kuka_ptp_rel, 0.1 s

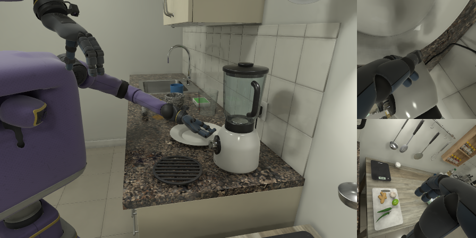R joints 128 -1 -80 87 -93 100 -92, 406 81 402, 0 0 -100, 100 0 0, 83, tips 17 -11 104, 26 92 107, 7 92 107. L joints -23 63 14 99 -18 -4 -90, 492 584 119, 90 13 42, -44 9 89, 0, tips 59 -81 68, 26 -78 102, 7 -78 102. Torso joints 395. Camera 881 -226 482, -52 77 -37, 83 56 0

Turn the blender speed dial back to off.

L: PTP_REL {A1 2.18, A2 0.25, A3 -1.57, A4 -2.26, A5 -2.19, A6 1.36, A7 -1.90}
